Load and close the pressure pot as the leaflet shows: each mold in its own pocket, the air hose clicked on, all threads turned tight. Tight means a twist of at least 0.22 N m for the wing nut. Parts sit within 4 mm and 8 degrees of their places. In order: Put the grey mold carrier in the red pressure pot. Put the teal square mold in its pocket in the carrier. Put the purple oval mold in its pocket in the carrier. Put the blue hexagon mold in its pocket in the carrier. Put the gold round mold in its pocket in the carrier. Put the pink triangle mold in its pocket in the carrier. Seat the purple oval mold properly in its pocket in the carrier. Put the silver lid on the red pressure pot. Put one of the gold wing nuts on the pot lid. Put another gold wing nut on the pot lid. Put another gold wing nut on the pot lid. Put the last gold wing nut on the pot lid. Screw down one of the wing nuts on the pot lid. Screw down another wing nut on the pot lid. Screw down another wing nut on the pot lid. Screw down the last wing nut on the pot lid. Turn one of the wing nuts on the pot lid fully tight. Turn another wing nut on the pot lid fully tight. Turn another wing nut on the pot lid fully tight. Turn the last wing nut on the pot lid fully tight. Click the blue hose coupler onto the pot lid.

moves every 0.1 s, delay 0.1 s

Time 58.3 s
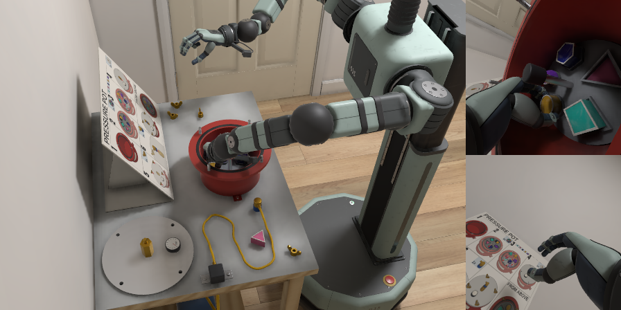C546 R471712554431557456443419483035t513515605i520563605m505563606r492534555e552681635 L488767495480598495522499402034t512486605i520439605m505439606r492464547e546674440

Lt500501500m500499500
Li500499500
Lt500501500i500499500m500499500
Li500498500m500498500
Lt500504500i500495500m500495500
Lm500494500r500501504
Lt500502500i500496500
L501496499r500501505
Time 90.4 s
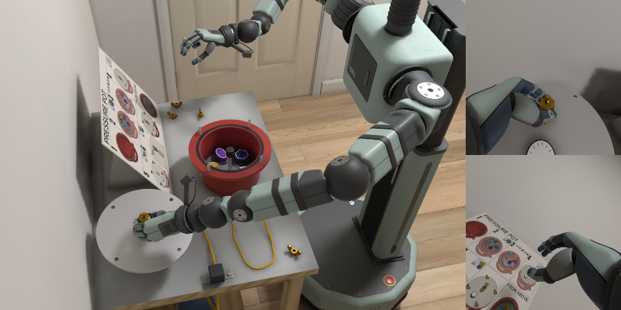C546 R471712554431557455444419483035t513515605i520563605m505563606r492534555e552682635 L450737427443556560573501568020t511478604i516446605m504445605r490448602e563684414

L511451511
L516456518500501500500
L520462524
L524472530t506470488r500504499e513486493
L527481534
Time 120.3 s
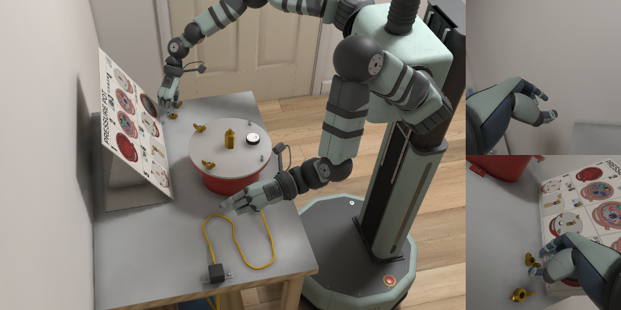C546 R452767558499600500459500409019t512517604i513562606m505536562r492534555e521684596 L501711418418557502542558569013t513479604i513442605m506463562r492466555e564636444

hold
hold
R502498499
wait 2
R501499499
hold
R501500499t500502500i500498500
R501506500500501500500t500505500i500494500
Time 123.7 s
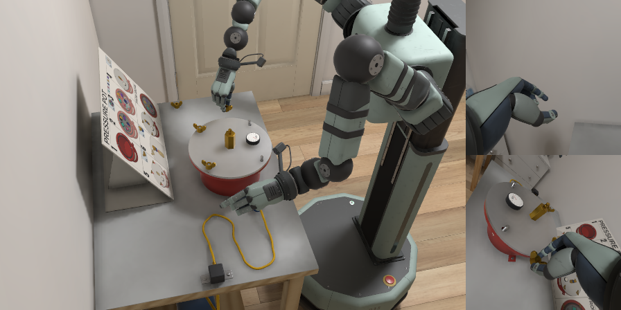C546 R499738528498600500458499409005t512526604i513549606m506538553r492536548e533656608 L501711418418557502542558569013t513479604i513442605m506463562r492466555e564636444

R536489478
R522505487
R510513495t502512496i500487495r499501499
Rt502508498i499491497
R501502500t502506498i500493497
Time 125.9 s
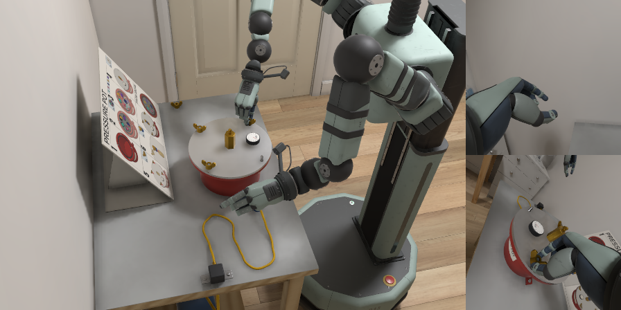C546 R514743518499600492459492409005t513526604i513549606m506537554r491536548e530658605 L501711418418557502542558569013t513479604i513442605m506463562r492466555e564636444

R501500500t500499500i500501500m500499501r500500501
R501500500t500499500
Rt500499500i500501499
Rt500499500
Rt500495500i499505500
Rt500494500i499508499m500501503r500499503
Ri500506499m500500504r500499504
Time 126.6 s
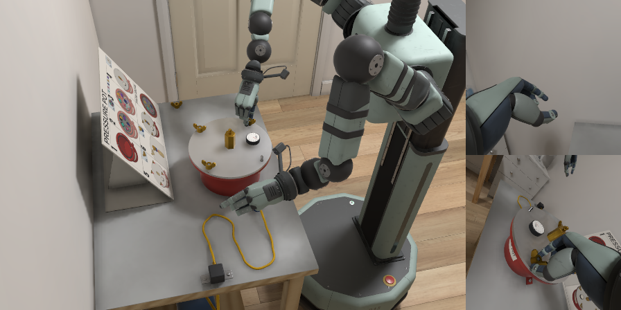C546 R514743519499600492459493409009t513523604i513553606m506536555r491536549e530659604 L501711418418557502542558569013t513479604i513442605m506463562r492466555e564636444

Rt500499501i500502500m500500503r500499505
R500493501t500498500i500502500m500500502
R498481503500502499500t500497500i500503500m500500502r500499502
R491476509499509498500t500498500
R481480519498520496500m500500502r500500501
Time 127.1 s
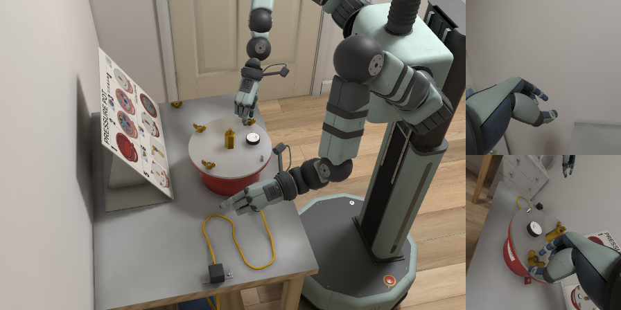C546 R513740519500600492458493410018t513517604i512560605m506537559r491534554e531657605 L501711418418557502542558569013t513479604i513442605m506463562r492466555e564636444

R473488526496528495500t500501500m500500502
R469494529495531494500t500501500e510504517
R470499529495531495500e507507515
R472500527494531497500
R475500526493532498500
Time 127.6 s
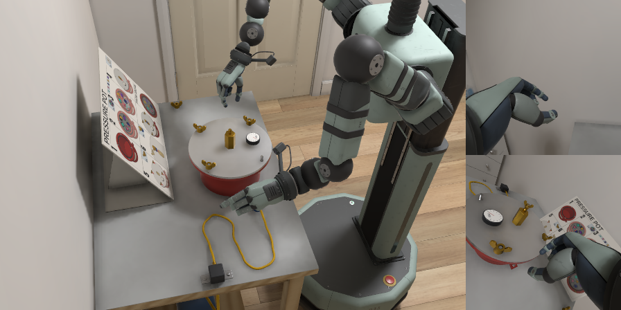C546 R500734531503599484421493439019t513517604i513562605m506537562r491534555e537656614 L501711418418557502542558569013t513479604i513442605m506463562r492466555e564636444

R476500525492531499500
R477500525492531499500
R477501524492531500500
R477500524491531500500
R477501524491531499500
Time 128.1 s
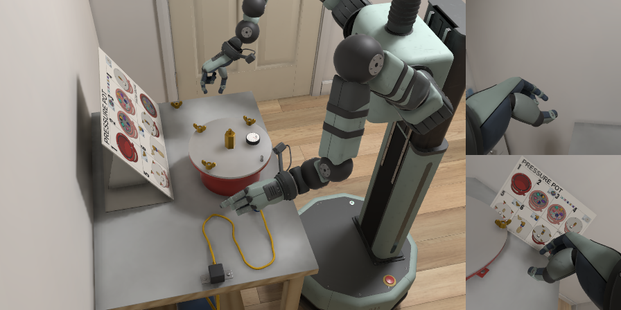C546 R486734544493595470401490492019t513517604i513562605m506537562r491534555e539657616 L501711418418557502542558569013t513479604i513442605m506463562r492466555e564636444

R477502523492531500500e490500488
R477504523492532500500
R478508523492532501500
R479513522492531502500
R479519521493531504500
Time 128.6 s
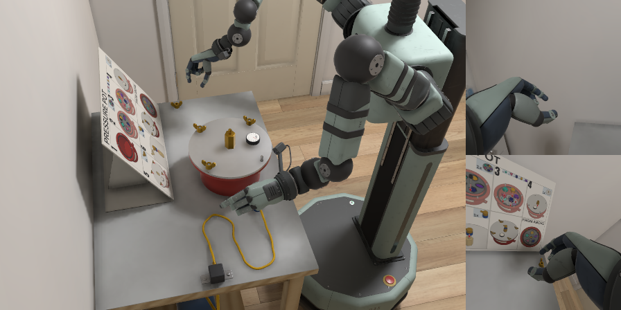C546 R473736556474590465412494547019t513517604i513562605m506537562r491534555e534657610 L501711418418557502542558569013t513479604i513442605m506463562r492466555e564636444

R480525521494532505500
R481529520494532506500
R481533519494532506500
R482536518495530506500e479538466
R484538516496526506500
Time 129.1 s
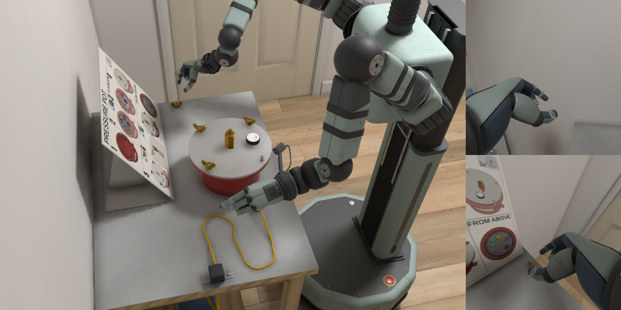C546 R461749567450583475451496587019t513517604i513562605m506537562r491534555e522666593 L501711418418557502542558569013t513479604i513442605m506463562r492466555e564636444

R489536512497519505500
R495529506498511503500
R499518502
R501507501
hold
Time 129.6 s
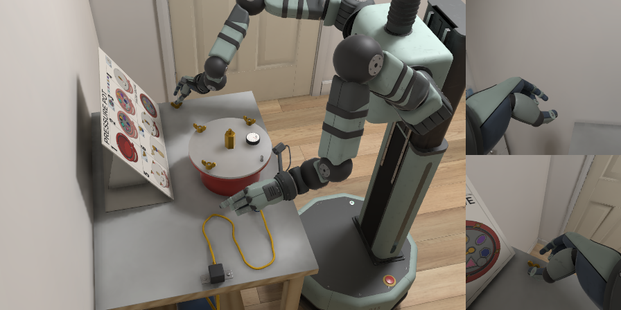C546 R455766572439578488479499598019t513517604i513562605m506537562r491534555e517682583 L501711418418557502542558569013t513479604i513442605m506463562r492466555e564636444

hold
R501499500
R501503500t500503500i500497500
R501511500500501500500t500505500i500496500
R502516500i500496500
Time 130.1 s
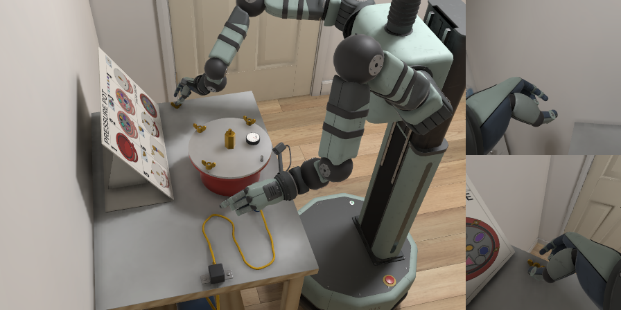C546 R455767572439578488479499598017t513518604i513560605m506537562r491534555e517682582 L501711418418557502542558569013t513479604i513442605m506463562r492466555e564636444

R502516500t500504500i500496500
R501511500t500504500i500496500
Rt500504500i500496500
Rt499504500i500496500
Rt499504500i500496500
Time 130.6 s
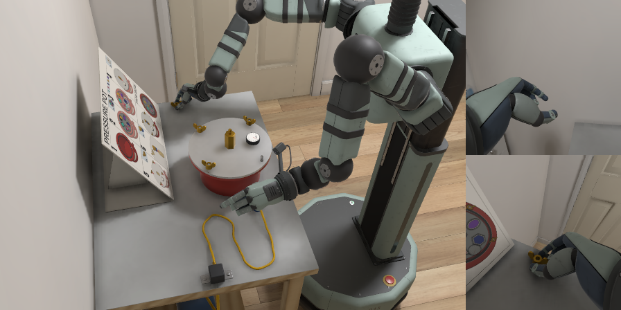C546 R455773572439578488480499598009t514524605i513555605m506537562r491534555e517687580 L502711418418557502542558569013t513479604i513442605m506463562r492466555e564636444

Rt499505500i501495500
Rt499501500i500498500
Rt499506498i501494498
R501494500t500511496i502489496m500500498r500500497
R502481499500499500500t500515495i502486495m500500497
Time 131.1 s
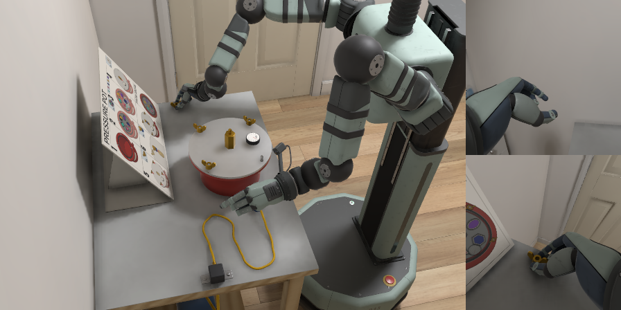C546 R455773571439578488479499598006t514526605i513552605m506537562r491534555e517687580 L501711418418557502542558569013t513479604i513442605m506463562r492466555e564636444

R505464494500496500500t501512496i502490496
R512450487500491500500t501507498i501494498m500500497r500500498
R517443479500486501500t501505499i500495499r500500498e509454514
R520442475500483501500i500494498m500500497r500500498e513451513
R522444473499482500500t502507498i501492498r500500498e516452512
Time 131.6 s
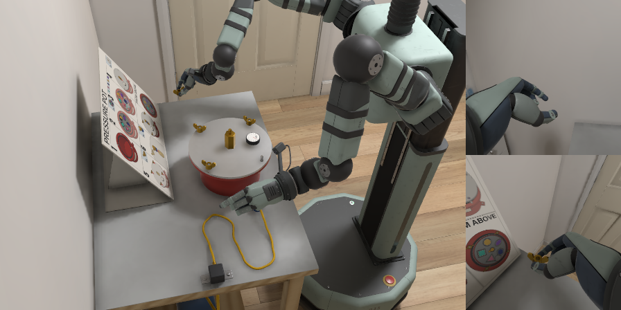C546 R460751565441578479465499594005t513527604i513552605m506537558r491534551e519672586 L501711418418557502542558569013t513479604i513442605m506463562r492466555e564636444

R523445472499481500500t502509497i501491497m500500497r500501498e521450510
R525450469500479500500t502508498i501493498r500501498e522457510
R528456464500478500500t501506498i501494498m500500498r500501498e521468512
R532465458500476500500t501505499m500501499e517478510
R535476453500474500500e512485505
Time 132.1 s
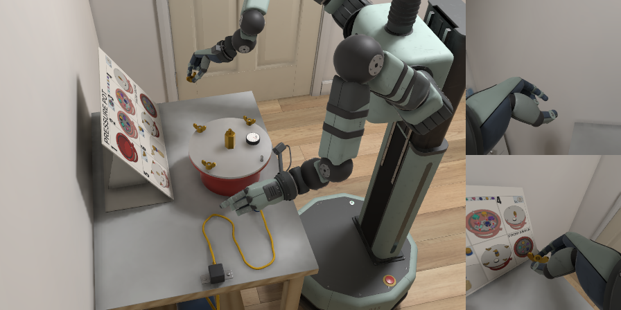C546 R474725548453578459433499575005t513527604i513552605m506537554r491535548e529649592 L501711418418557502542558569013t513479604i513442605m506463562r492466555e564636444

R537487450500474500500i501495499m500500501e505492500
R537494449500474500500t501507498i501494498r500500501
R538498448500474500500t501506498i500495498
R538500448500474500500i500494498
R539502448500474500500
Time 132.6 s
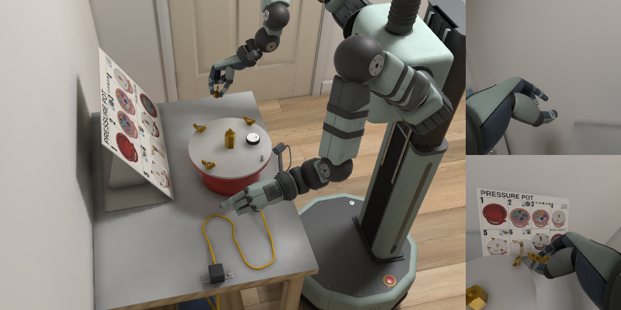C546 R494721521476578442407498536005t514527604i513552605m506537555r491535548e532643590 L501711418418557502542558569013t513479604i513442605m506463562r492466555e564636444

R538504448500475500500t501507498i501492498m500500499r500500499
R538508448500476500500t501509498i501491498e487512478
R537512449500478500500t502510497i502489497m500501498r500501499
R535516453499481500500t502511497i502488496
R531519458499483500500t502510497i502490496r500501499
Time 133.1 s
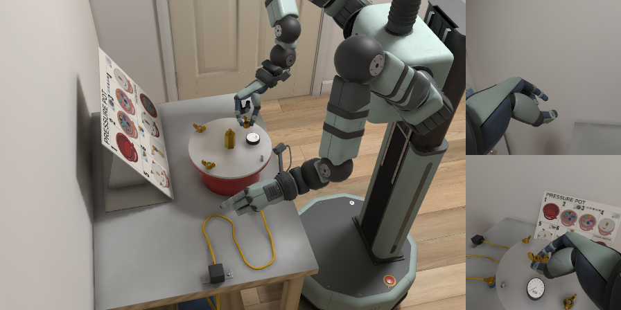C546 R514725494502579438400498494004t514528604i513552605m506538553r491536548e528646578 L501711418418557502542558569013t513479604i513442605m506463562r492466555e564636444

R524522469500487500500t501508497i501491497
R513522484500493500500t501510497i501490497
R506517495t501509498i501492498
R502508500t500505499i500495499
Rm500500501r500499501
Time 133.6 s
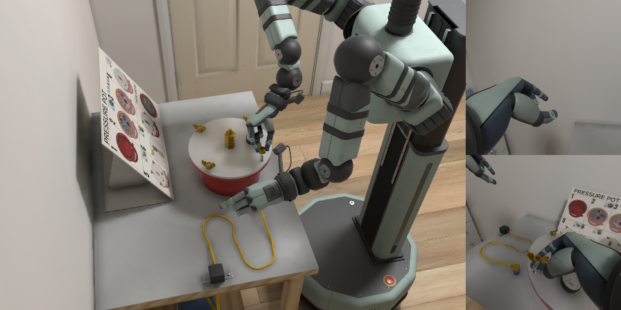C546 R523735483511579439402498479005t514528604i513552605m506538553r491537547e523656567 L501711417418557502542558569013t513479604i513442605m506463562r492466555e564636444

Ri501494498
Rm500499502
hold
hold
R500500502
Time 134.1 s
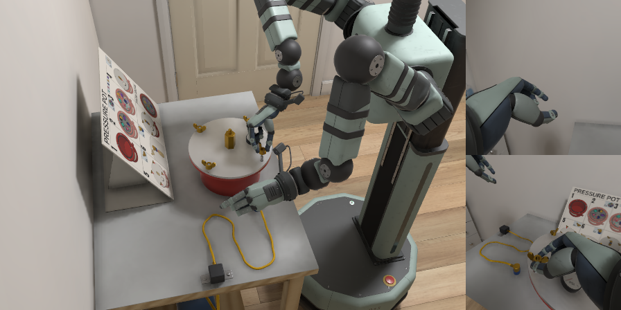C546 R523736483511579439402498479005t514527604i513552605m506537554r491536548e523656567 L501711417418557502542558569013t513479604i513442605m506463562r492466555e564636444

hold
R501500502
hold
hold
R502505501499500501500
R502511502
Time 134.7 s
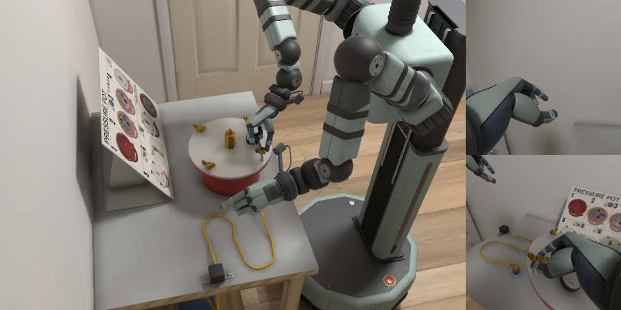C546 R523736483511579439402498479005t514527604i513552605m506537555r491536548e522656567 L501711417418557502542558569013t513479604i513442605m506463562r492466555e564636444

R502513502
R501510501
R502509501
R501508501
R501505501
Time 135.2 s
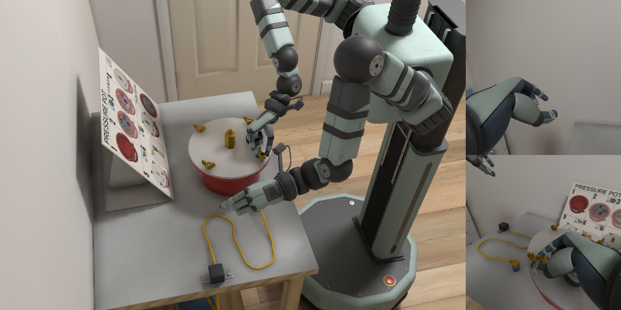C546 R523742484511578439402497479005t514527604i513552605m506537555r491536548e520661566 L501711417418557502542558569013t513479604i513442605m506463562r492466555e564636444

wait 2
Rt501506498i501493498
Rt501505498i501494498
Rt500502500i500498500
R502499501t500499500i500501500
hold
R501499500t500499500i500501500
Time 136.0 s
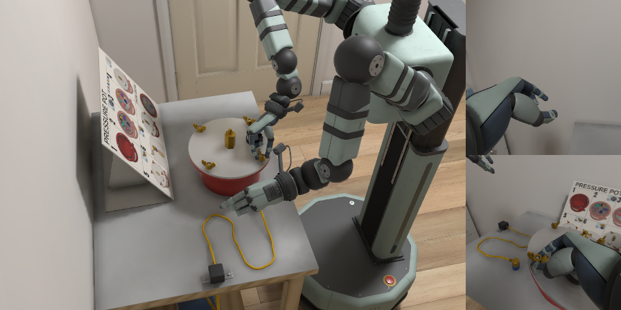C546 R523743484511578439402497479006t515527604i513554605m506537555r491536548e520663566 L501711417418557502542558569013t513479604i513442605m506463562r492466555e564636444

Rt500498500
Rt500496500i500503500
hold
Rt500497500m500500501r500500501
R501497501t499498500m500499504r500499504
R501489501m499500505r500498505e501496505
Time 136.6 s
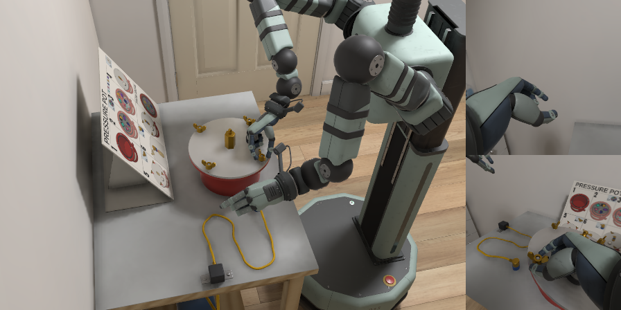C546 R523743483511578439402497479012t514523604i513557605m506537555r491536548e520663566 L501711417418557502542558569013t513479604i513442605m506463562r492466555e564636444

R501481501t499499500m499500505r500499505e504488505
R501479501t499499500m500500504r500499504
R501481501m500500502
R501488500m500500502
hold
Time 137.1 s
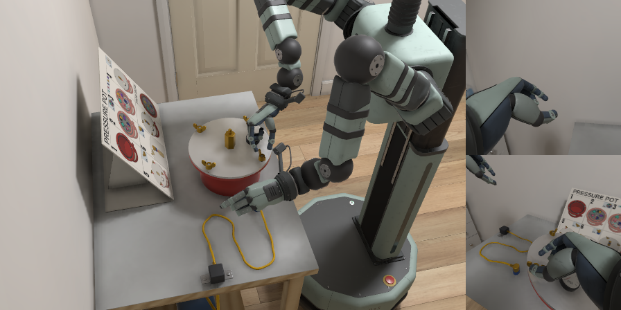C546 R523734484511578439402497479013t513521604i513558605m505536561r491533555e522656568 L502711417418557502542558569013t513479604i513442605m506463562r492466555e564636444

hold
hold
Ri500501500
Rt512504500i499510500m500501503r501500502
Rt533521494i500530497m499509527r500499513
Rt542537481i502547487m497545543r498520539
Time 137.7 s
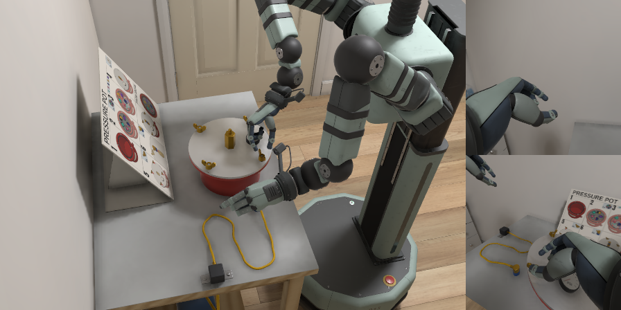C546 R523734483511578439402497479014t516522604i513560606m505536563r491533555e523656568 L501711417418557502542558569013t513479604i513442605m506463562r492466555e564636444

R501499501t530549467i508549478m497583524r495563540
Rt502550462i507530483m500582495r494587511
Rt491533474i507513490r496569488
Rt493514488i504505495m501511492r499525488
Rt497501501i499495505m500495505r500503497
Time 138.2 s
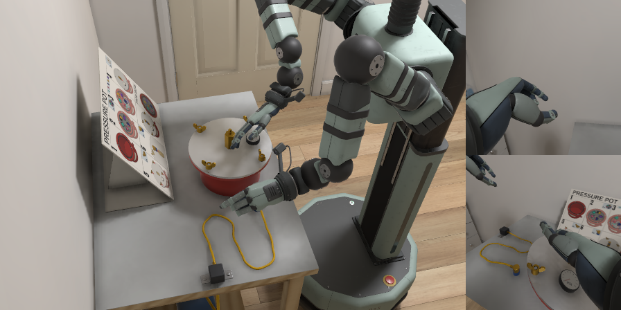C546 R523734483511578439402497479025t554582566i520616586m503623591r486612590e523655568 L501711417418557502542558569013t513479604i513442605m506463562r492466555e564636444

Rt498489508i493469520m499460517r500483510
Rt490477511i492440522m500426500r503442509
Rt480466507i496434512m502426472r506422481
Rt473463497i499456502m502453460r505439459
Rt479473495i501479497r503474463
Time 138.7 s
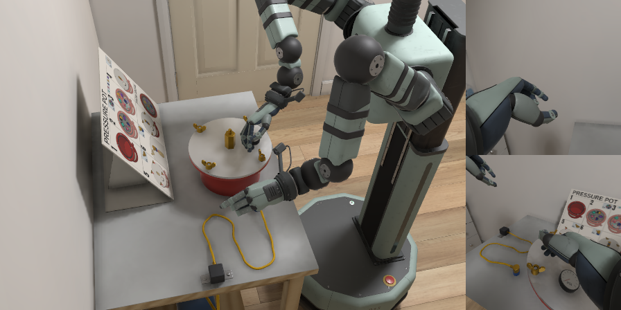C546 R523734483511578439402497479000t540565575i513564608m503552593r488559596e523655568 L501711417418557502542558569013t513479604i513442605m506463562r492466555e564636444

Rt488487494i500494499
Rt494494498m500499495r500499494
R501499501501499501500t497497498i500496499r500500496
R500499500505496503500i500498500r500501497
R498498499510491507500i501497499
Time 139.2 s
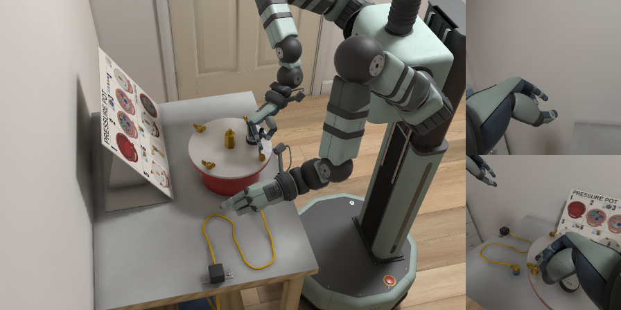C546 R523734484511579439402497479000t518538569i514543606m505536564r491533557e523655568 L501711417418557502542558569013t513479604i513442605m506463562r492466555e564636444

R497497498515486511500
R497496498518483514500
R497496498519482517500
R498497498518481518500
R498498498516482518500
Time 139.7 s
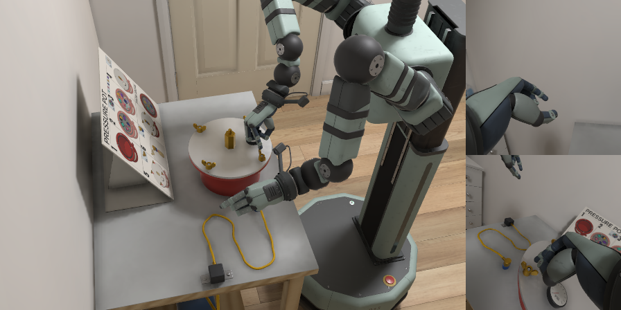C546 R521733483504593464412486454000t518537568i515539604m505536563r491534556e527648563 L501711417418557502542558569013t513479604i513442605m506463562r492466555e564636444

R498499499514484517500
R499504500510488513500
R500509500506493508500
R501508500503497504500
hold
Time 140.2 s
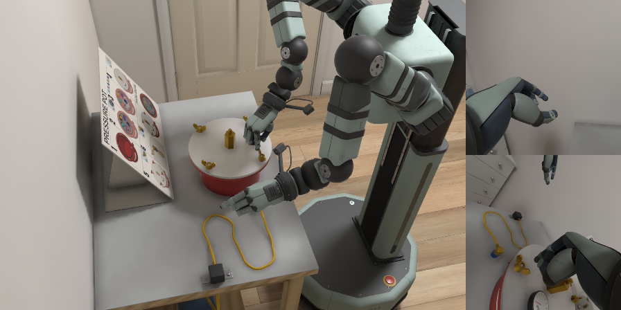C546 R519735483486598484431478431000t518537568i515539604m505536563r491534556e530645556 L502711417418557502542558569013t513479604i513442605m506463562r492466555e564636444

hold
R501499502
R501500502
R501505501500499500500e494508502
R501512501
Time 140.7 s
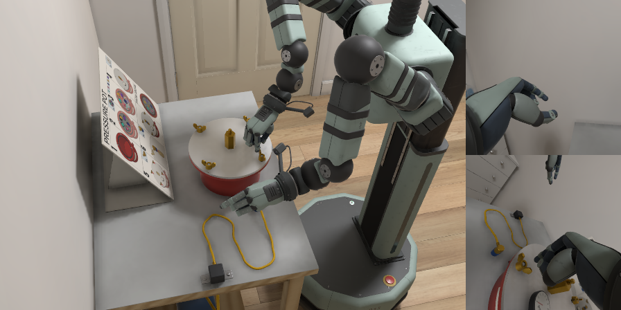C546 R519736483484598485432478430000t518537568i515539604m505536563r491534556e530645555 L502711417418557502542558569013t513479604i513442605m506463562r492466555e564636444

R500514501
R500512502
R501507505
R502502510
R507500515
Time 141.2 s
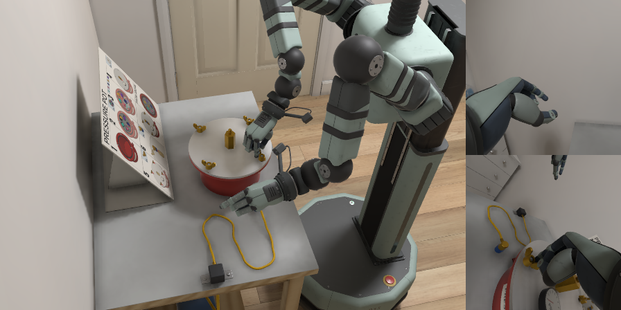C546 R519742483484598485433478429000t518537568i515539604m505536563r491534556e527650554 L501711417418557502542558569013t513479604i513442605m506463562r492466555e564636444

R513499515
R520499507i499501500
R523499497i499501500
R518500486
R510500479i500501500
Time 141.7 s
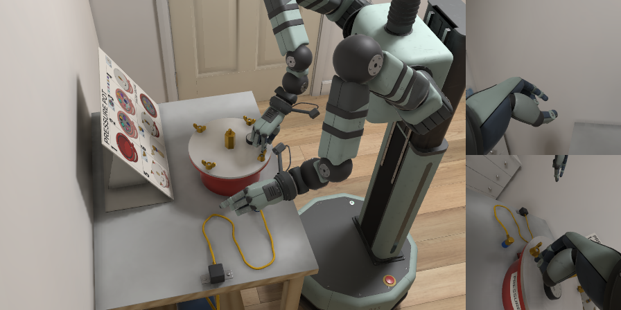C546 R525742487484598484433478429000t518537568i515540604m505536563r491534556e529648552 L501711418418557502542558569013t513479604i513442605m506463562r492466555e564636444

R498500478i500501500
R487500482
R480500493i500502501
R478500504i499504501
R483500515
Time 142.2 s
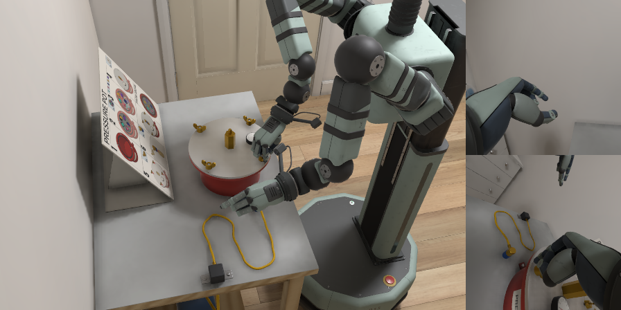C546 R523742478485598485433478429000t517536568i515536603m505536563r491534556e530650547 L502711417418557502542558569013t513479604i513442605m506463562r492466555e564636444

R490500522i499504501e492502525
R501499524i499505502e495500520
R512500522i499505502
R520499513i499505501
R524500502i500501500
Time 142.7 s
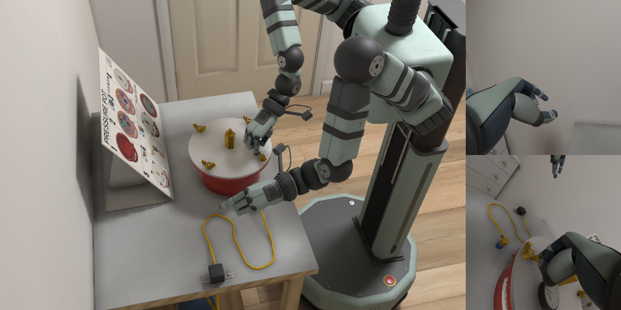C546 R520742487484598484433478429000t518537568i514543606m505536563r491534556e527649556 L501711417418557502542558569013t513479604i513442605m506463562r492466555e564636444

R521500489i499500500
R515500480i500498500
R503500477
R492500479
R482499488i500499500
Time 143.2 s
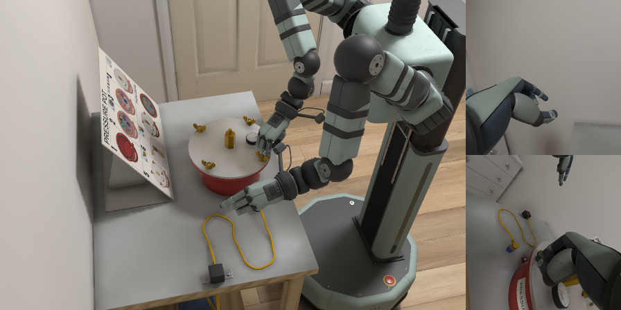C546 R527742482484598485433478429000t518537568i514542605m505536563r491534556e532648546 L502711418418557502542558569013t513479604i513442605m506463562r492466555e564636444

R477500499i500499500
R480500511
R487499519
R498499524i499503501
R508499523
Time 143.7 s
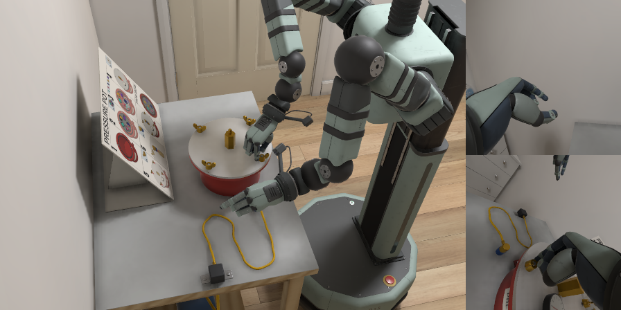C546 R519742482485598485433478429000t518537568i514540605m505536563r491534556e528650552 L501711417418557503542558570013t513479604i513442605m506463562r492466555e564636444

R518500516e501498501
R523500505i500497499e504498488
R523500493e507499477
R518500484
R507500478
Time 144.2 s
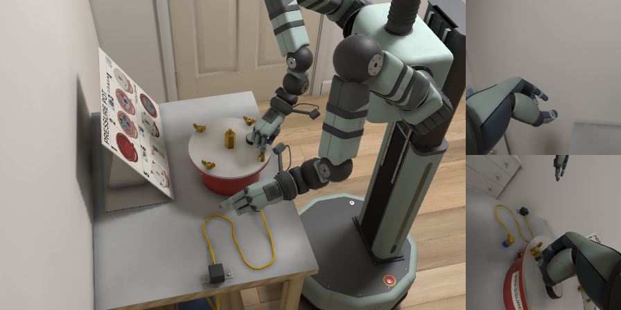C546 R525742487484598485433478429000t518537568i514543605m505536563r491534556e530648551 L501711418418557502542558569013t513479604i513442605m506463562r492466555e564636444

R496500477i500497499
R485500485
R479500495
R479500507i499503501
R483500516
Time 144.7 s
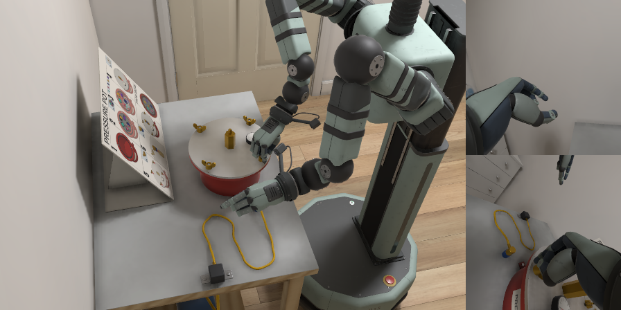C546 R523743479485598485433478429000t518537568i515536603m505536563r491534556e530650547 L502711417418557502542558570013t513479604i513442605m506463562r492466555e564636444

R493500523i499504501
R504499525i499503501
R515499519
R522499510i500497499
R523500497i500497499
